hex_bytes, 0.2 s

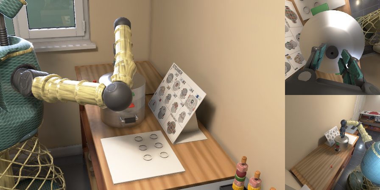R -89 639 1547, 0 100 0, -95 0 32, 49. Base. Camera 927, 1 45 89, 100 -3 0

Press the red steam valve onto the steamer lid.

6E891F7467F87FA80090D800800800
